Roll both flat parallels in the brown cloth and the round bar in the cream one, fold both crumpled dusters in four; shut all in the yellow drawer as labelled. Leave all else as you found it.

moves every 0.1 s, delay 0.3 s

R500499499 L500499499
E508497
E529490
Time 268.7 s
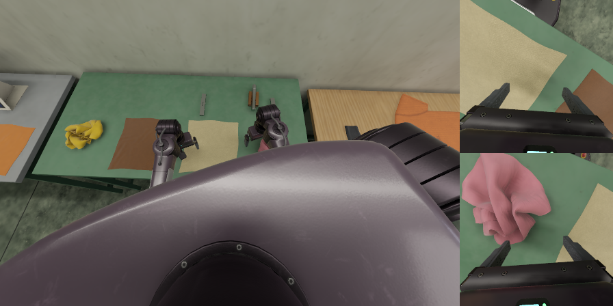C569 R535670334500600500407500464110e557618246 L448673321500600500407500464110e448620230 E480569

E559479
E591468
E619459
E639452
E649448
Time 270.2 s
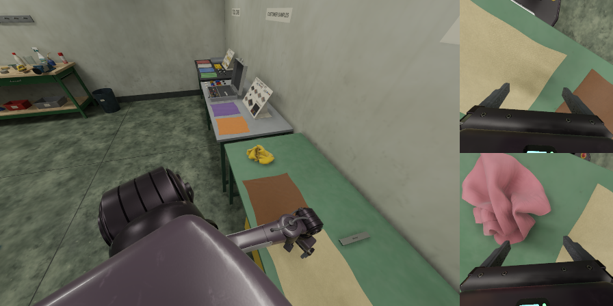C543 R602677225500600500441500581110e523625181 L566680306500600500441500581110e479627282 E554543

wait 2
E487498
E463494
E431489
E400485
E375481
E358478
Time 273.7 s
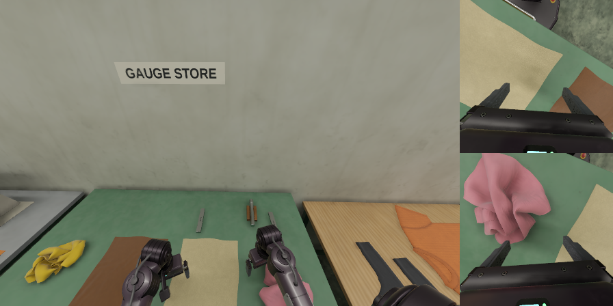C532 R534680325500600500407500463110e557629237 L447676310500600500407500463110e451630220 E479532

R500499498
hold
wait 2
B497503498
B491508495
B485514491
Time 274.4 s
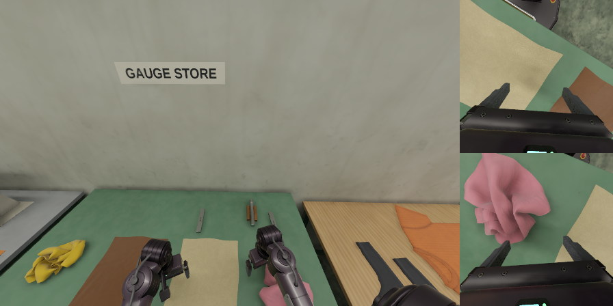C532 R534679325500600500407500463110e557629237 L447676310500600500407500463110e451630220 E479532

B479519487
B473524483
B468529480
B464534477
B460538475
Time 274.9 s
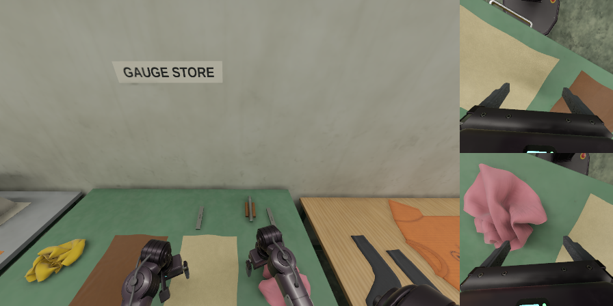C532 R534679324500600500407500463110e557628235 L447676309500600500407500463110e450630219 E479532

B457541473
B454543471
B452545470
B451547469
B450547469
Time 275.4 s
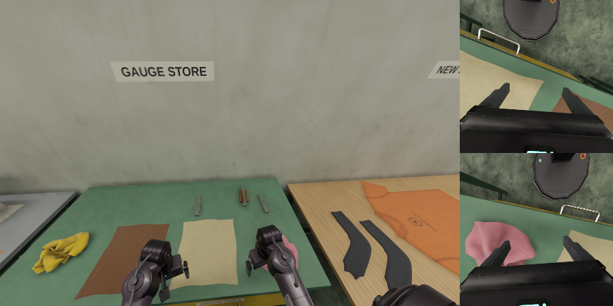C532 R534679324500600500407500463110e555629232 L447676310500600500407500463110e449630217 E479532

B450547469
L499500499 B451546469
B453544470
B456542472
B459539474
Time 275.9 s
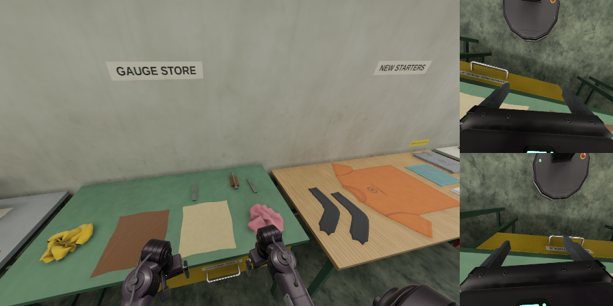C531 R534679325500600500407500463110e556629237 L447676310500600500407500463110e450630221 E479532

B462535477
B466531479
B472526482
B477521485
B482516489
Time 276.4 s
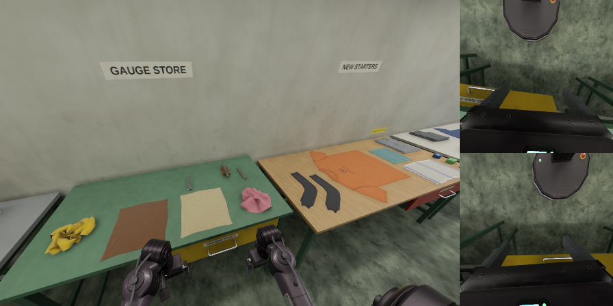C531 R534679325500600500407500463110e557629238 L447676311500600500407500463110e451630222 E479532

B488511493
hold
hold
hold
hold
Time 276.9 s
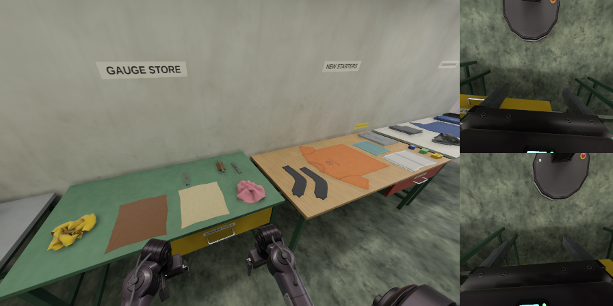C531 R534679325500600500407500463110e557629239 L447676311500600500407500463110e451630222 E479532

hold
hold
hold
hold
hold
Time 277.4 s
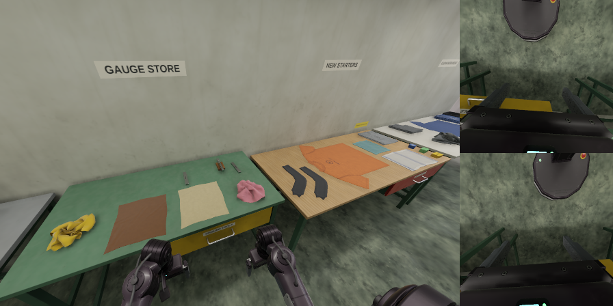C532 R534679324500600500407500463110e557629236 L447676310500600500407500463110e450630220 E479532

hold
hold
E512510
E537530
E564551
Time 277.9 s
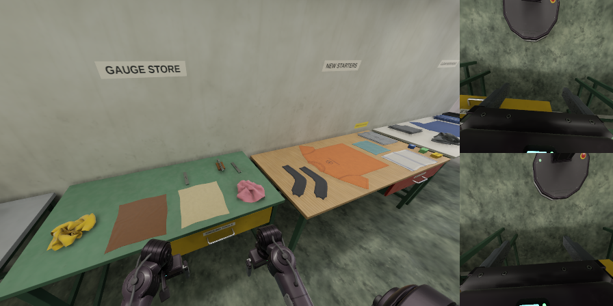C532 R534679324500600500407500463110e557629237 L447676310500600500407500463110e450630220 E479532

E577562
E569556
hold
hold
hold
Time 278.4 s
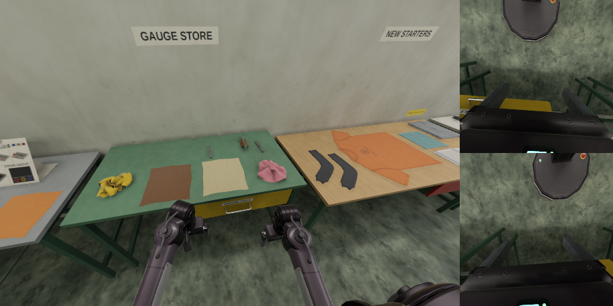C544 R558675315500600500401500488110e557625225 L469672324500600500401500488110e450626237 E494544

hold
hold
hold
hold
R498503521504500500500 L490499514504500500500
R497505542508500500500 L481498529508500500500
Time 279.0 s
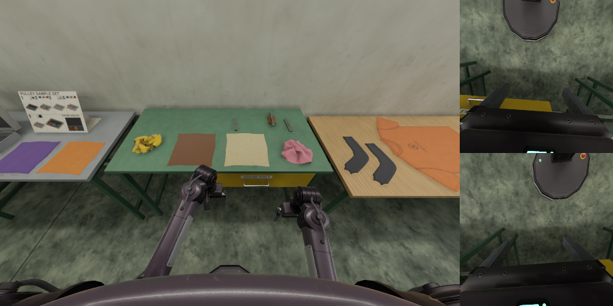C549 R566674310500600500400500499110e555623220 L479671328500600500400500499110e451625243 E500549

R496504549508500500500 L478498534508500500500
R495503547508500500500 L478497533508500500500
R494501542508500500500 L479495529507500500500
R494498537507500500490 L481493526507500500490
R494495534506500500500 L482492524507500500500
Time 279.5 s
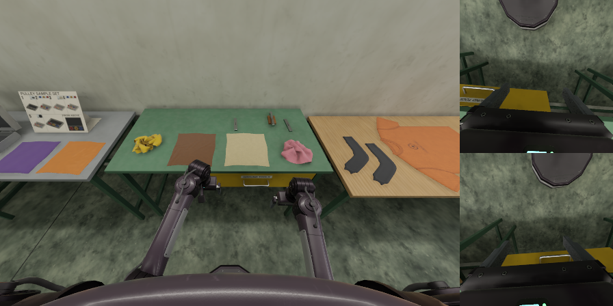C549 R565676330500599511400500499110e557625233 L471670342500599511400500499110e447624249 E500549

R493492533506499500480 L482491523506501500480
R492487531505499500500 L483488523505500500500
R491482530505499500490 L484484522504500500481
R491476529505499500500 L484481521504500500500
R490471527504499500490 L484478520504500500490
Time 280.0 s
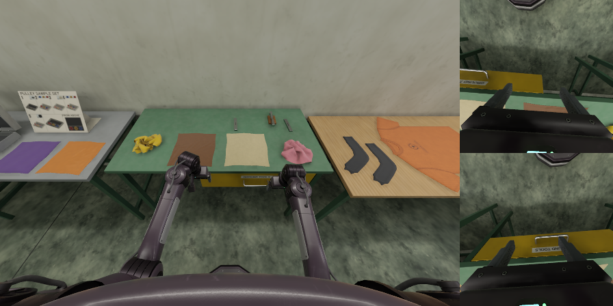C549 R560672352500597523400500498083e558625247 L460665358500597523400500499083e445623256 E500549

R489466524504499500500 L485475518504500500500
R488463522504499500490 L486473517504500500490
R487459520 L487472515503500500500
R487459517502499500500 L488473513502500500500
R493475509 L493482507
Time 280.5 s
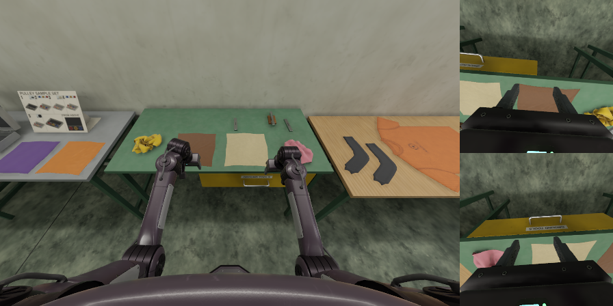C549 R554655366499595530400500496060e558622259 L451652369500595530400500499060e446620263 E500549

R498492502
L500499498
hold
L500499499
hold
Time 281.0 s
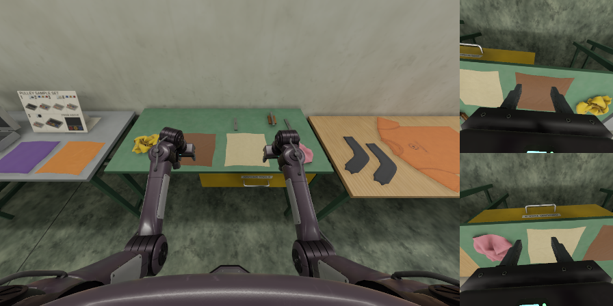C549 R552646370499595531400500495060e557620265 L449646371500595531400500499060e446618267 E500549

hold
hold
L500498498
hold
hold
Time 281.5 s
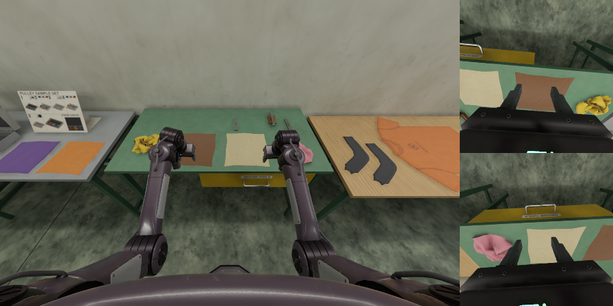C549 R552646370499595531400500495060e557620266 L449646371500595531400500499060e446618267 E500549

hold
B501499500
B505497500
B510494500
L501500501 B515492500
B519489500
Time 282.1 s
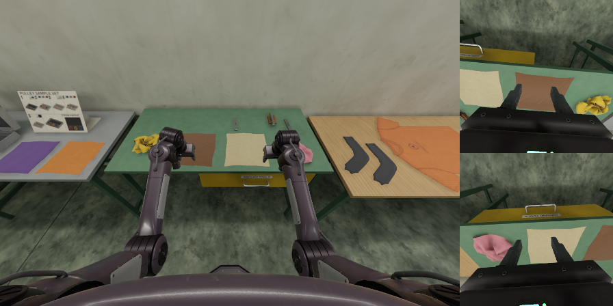C549 R552646370499595531400500495060e558620266 L449646372500595531400500499060e447618268 E500549

B524485500
B529483500
B533481500
B536479500
B539477500
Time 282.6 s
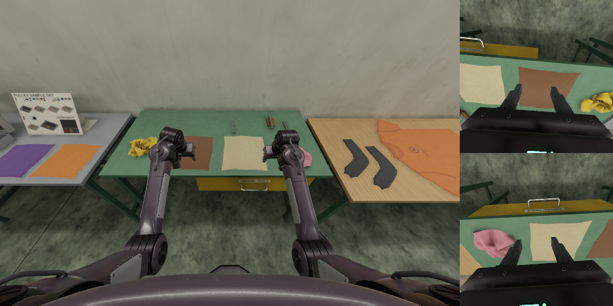C549 R552646370499595531400500495060e558620267 L449646372500595531400500499060e447618268 E500549

B542475500
B544473500
B546472500
B547472500
B549471500
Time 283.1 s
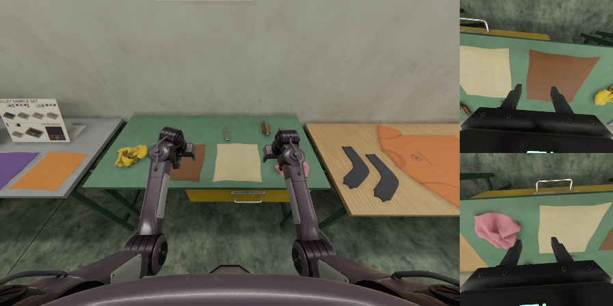C549 R552646370499595531400500495060e558620266 L449646372500595531400500499060e447618268 E500549

B549471500
B549471500
B548472500
B547472500
B545473500
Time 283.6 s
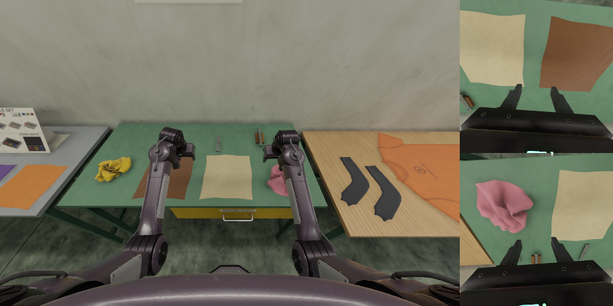C549 R552646370499595531400500495060e559620268 L448646371500595531400500499060e448618270 E500549

B543475500
B540477500
B537478500
B533480500
B529482500
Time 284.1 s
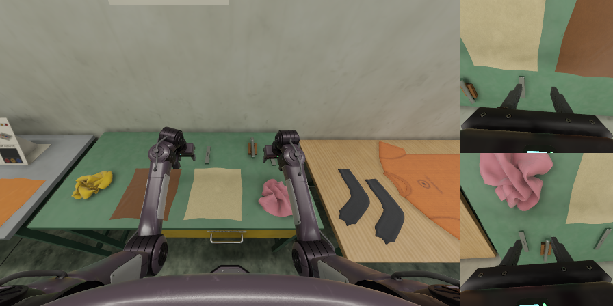C549 R552646370499595531400500495060e558620267 L448646371500595531400500499060e447618269 E500549

B525485500
B521488500
B517490500
B512493500
B506496500
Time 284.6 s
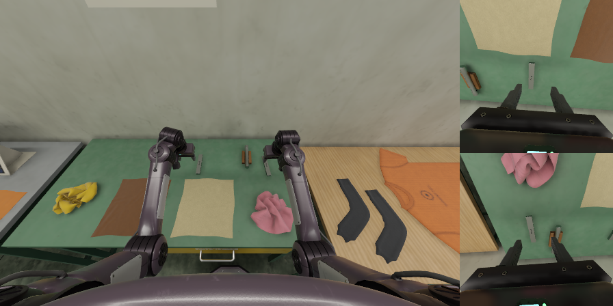C549 R551646369499595531400500495060e557620266 L448646371500595531400500499060e446618268 E500549

hold
hold
hold
hold
hold
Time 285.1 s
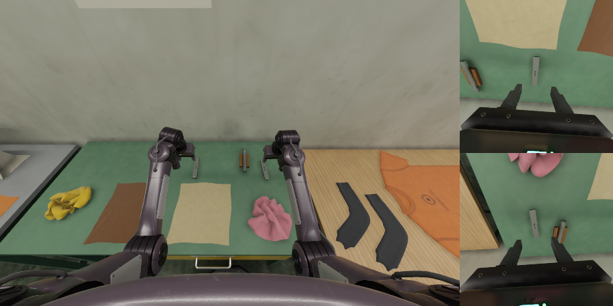C549 R552646369499595531400500495060e557620265 L448646371500595531400500499060e446618267 E500549

hold
hold
hold
hold
hold
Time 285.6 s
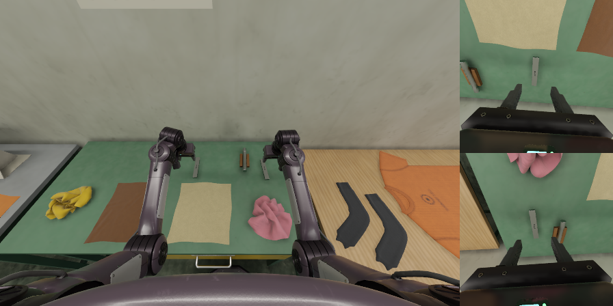C549 R552646370499595531400500495060e557620265 L448646371500595531400500499060e446618267 E500549

R500501499 L500501499
R500505499e500505503 L500505499e499504503
R500512499e500513503 L500512499e499512503
R500519499e500518503 L500519499e499518503
R500524499e500520502 L500524499e499520502
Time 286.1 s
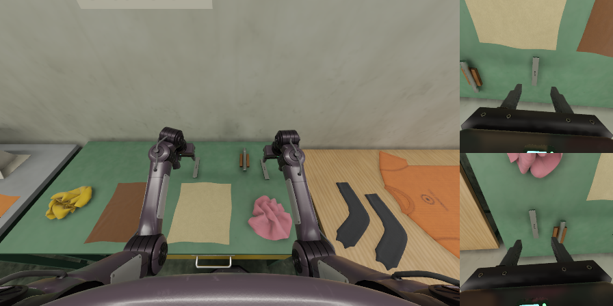C549 R552646370499595531400500495060e557620266 L448646371500595531400500499060e446618268 E500549

R500525499e500520501 L500525499e498520501
R500521499e500519502 L500521498e499519502
R500518498e500519503 L500518498e500518503
R500518498e500519503 L500518499e500519503
R500519499e500519503 L500519499e500519503
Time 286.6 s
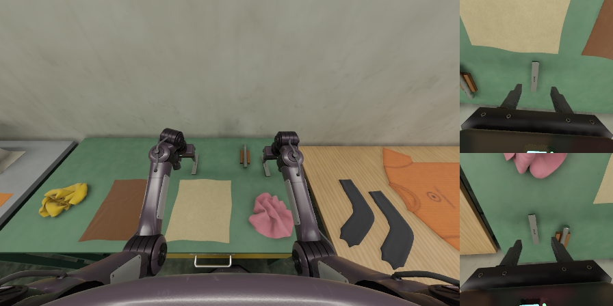C549 R552648370499595531400500495060e557620265 L448648371500595531400500499060e446618267 E500549

R500519499e500519503 L500519499e500519503
R500519499e500519503 L500519499e500519503
R500516499e500519504 L501515499e500519503
R500509499e500514504 L500508499e501514504
L500502499
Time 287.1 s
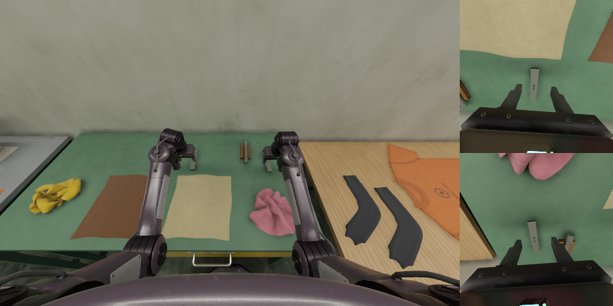C549 R552647370499595531400500495060e557621265 L448647372500595531400500499060e446620267 E500549

hold
hold
hold
hold
R501505508498500500497 L501506508498500500497
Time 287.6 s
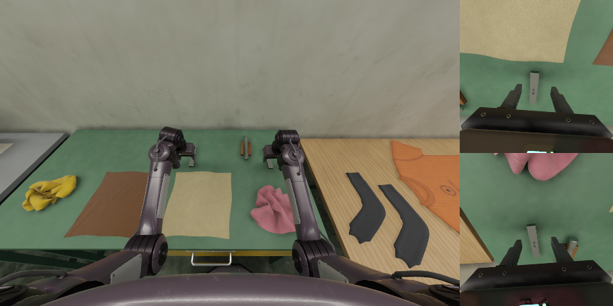C549 R552646370499595531400500495060e557620266 L448646372500595531400500499060e446618268 E500549

R503511517495499500495 L501512518495500500500
R503514521494499500500 L501514523494499500500
R503514521495499500500 L502514522495499500500
R503513519495499500497 L502513520495500500500
R503512517495500500495 L502511519495500500493
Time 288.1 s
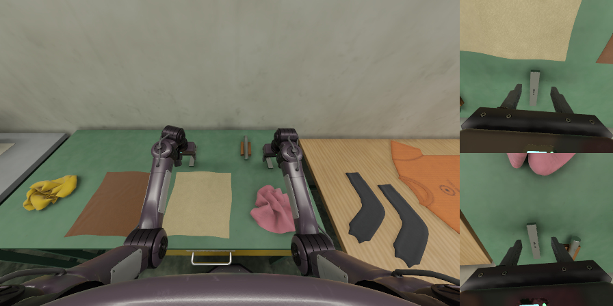C549 R552650376499597525400500494055e557616274 L449650379500597525400500499060e445614276 E500549

R503512518495500499500 L502511520495500500500
R502511518495499499500 L501511519495500500500
R501506510 L500507511
hold
hold
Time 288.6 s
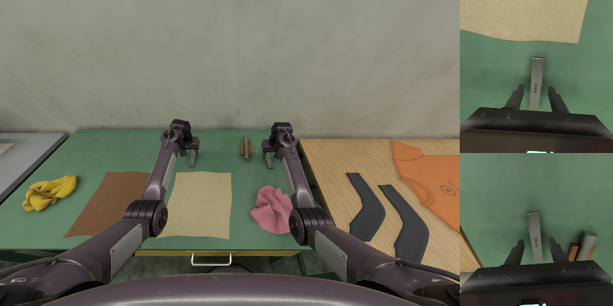C549 R554657386499599515400500493050e557605288 L450657389500599515400500498050e445600292 E500549

hold
hold
hold
R501500501
R501500500
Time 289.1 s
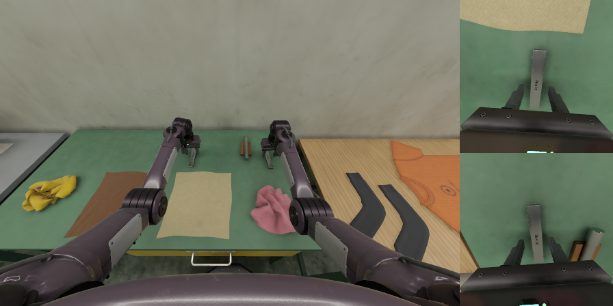C549 R554658388499599514400500493050e557605289 L450658391500599514400500498050e445600293 E500549

L500499498
hold
hold
hold
R500507499 L500507498
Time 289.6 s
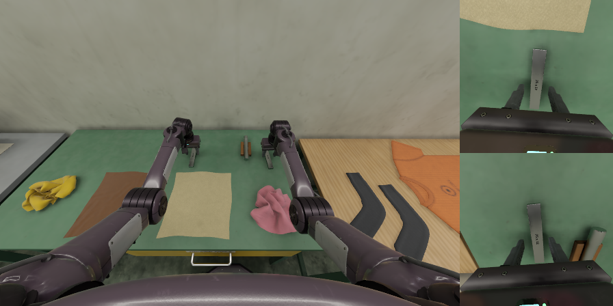C549 R554658388499599514400500493050e557604289 L450659391500599514400500498050e445599292 E500549

R500514499 L501514498
R500513498 L500513498
R500508498 L500507498
L500503498
hold
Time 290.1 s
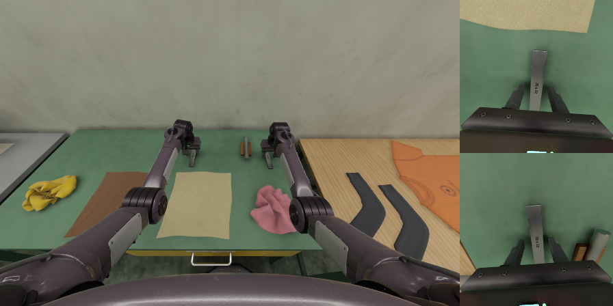C549 R554663388499599514400500493050e557604289 L450663391500599514400500498050e445599293 E500549

hold
R500502498499500500493 L500502498500500500493
hold
hold
hold
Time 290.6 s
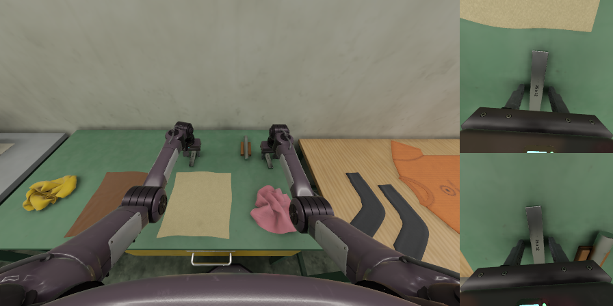C549 R554664389499599514400500493050e557604290 L450664392500599514400500498050e445599294 E500549

R500502498500500500493
L500502498499500500493
R500502498500500500493
L501502498500500500493
R500502499500500500493
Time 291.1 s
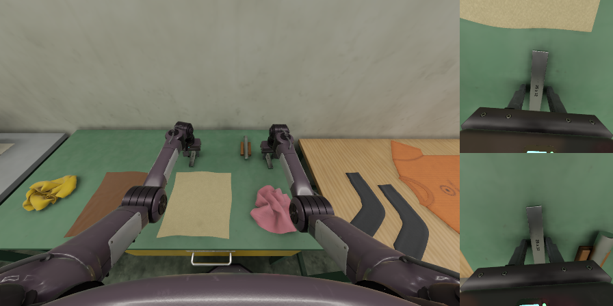C549 R554664389499599514400500493038e557604290 L449664392500599514400500498036e445598294 E500549

L500502498500500500493
R500502499500500500493
L500502498500500500493
R500502499500500500493
hold
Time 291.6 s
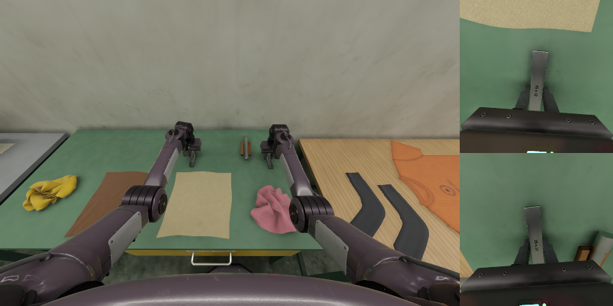C549 R554664389499599514400500493025e557604290 L450664392500599514400500498025e445598294 E500549

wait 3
Le505499501
Le509499501
Le510498502
Le510496503
Le510494504
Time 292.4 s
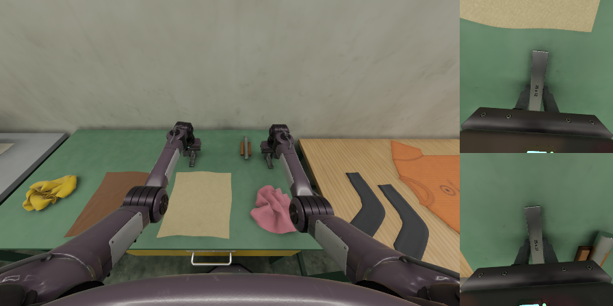C549 R554664389499599514400500493025e557604290 L450664392500599514400500498025e447599294 E500549

Le510492506
Le510490507
hold
hold
R500499498 L500500498
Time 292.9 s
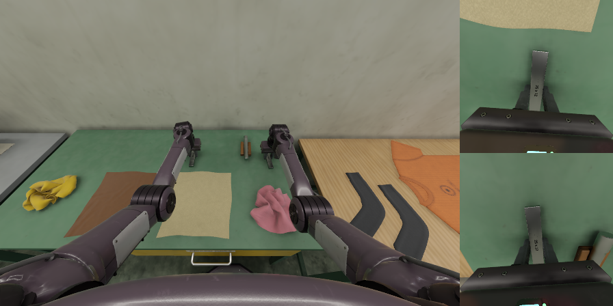C549 R554664389499599514400500493025e557604290 L450664392500599514400500498025e452597295 E500549

R500487497e496499501 L500490496
R500473495 L500479494
R499466494 L500473494
R500471493 L500475492
R500481495 L500483492
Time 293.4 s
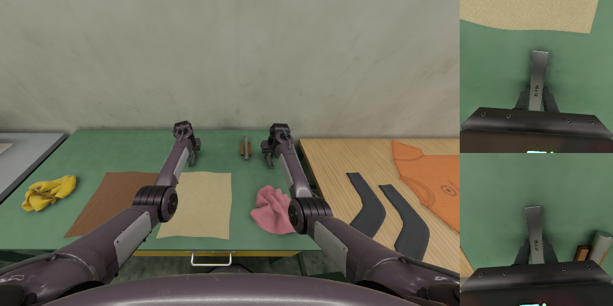C549 R554657386499599514400500493025e556605287 L450659389500599514400500498025e452599291 E500549

R500491496 L500490493
R500495496500499500500 L500494494500501500500
R500494496 L500494494500502500500
R500494496500498500500 L500493492500502500500
R500494495500497500500 L501493492500502500500
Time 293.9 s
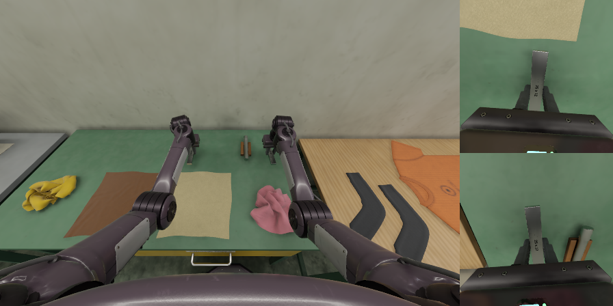C549 R554651385499599514400500492025e556606286 L450653387500599514400500499025e451602290 E500549

R500494495500497500500 L502494492500503500500
R500495495500497500500 L502494492500504500500
R500495496500496500500 L502494492500504500500
R499495496500495500500 L502494493500505500500
R499496495500495500500 L502495492500506500500
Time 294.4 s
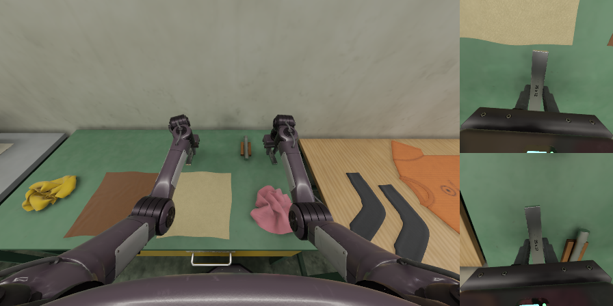C549 R554649383498599513401500486025e556607286 L451650383501599514400500505025e450605287 E500549

R499496495501495500500 L502495491500506500500
R499495495501494500500 L502495492500506500500
R499495495500493500500 L502495492500506500500
R500496496500493500500 L503496491500507500500
R500496496500493500500 L504495492501508500500
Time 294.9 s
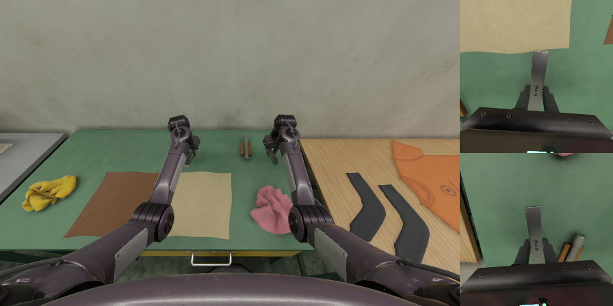C549 R554647382497599514403500477025e556608284 L452648381502599514401500515025e449607284 E500549

R499496496500492500500 L504495492500508500500
R498496496500492500500 L504496491500508500500
R499497495500491500500 L504496491500509500500
R499496495500491500500 L504496491500510500500
R499496496500490500500 L504496491500511500500
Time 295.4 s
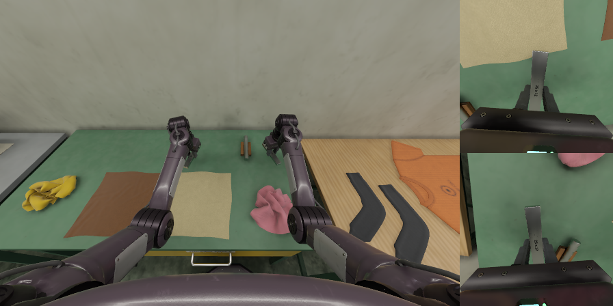C549 R553646380495599512408500461025e555609284 L454647376504599513405500532025e449610281 E500549

R499496496501490500500 L505496491500511500500
R500497496501490500500 L506496491500511500500
R499497496500489500500 L506496490500511500500
R499497496500488500500 L506496490500512500500
R499497496500488500500 L506497490500513500500
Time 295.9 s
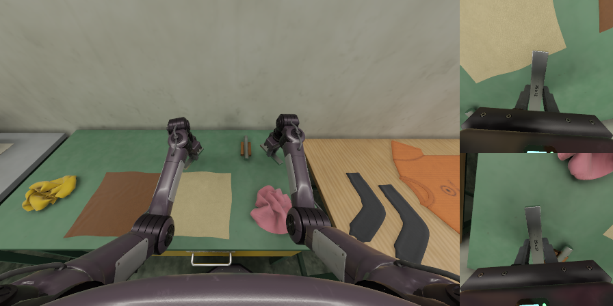C549 R553645379493599512417500444025e554609283 L457646372507599512414500551025e450612278 E500549

R499497496500488500500 L506497490500513500500
R498497496500487500500 L506497490500513500500
R499497496500487500500 L506497489500514500500
R499497496500486500500 L506497489500514499500
R499497496500486501500 L507497489500515499500
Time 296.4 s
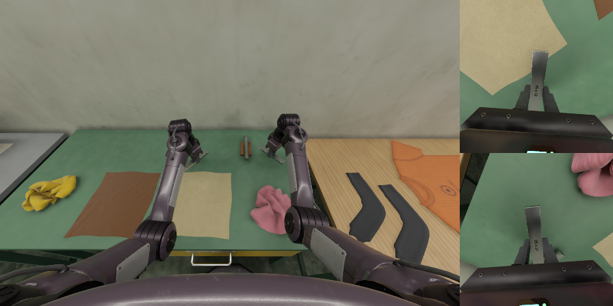C549 R552645378490599510431500427025e553609283 L460645368509599510428500569025e452614274 E500549

R499497497500486501500 L507497489500515500500
R499497497500485500500 L507498489500515500500
R498497496501484500500 L507498489500516500500
R498498496501484500500 L507497489500517500500
R499498496500484500500 L507498488500517500500
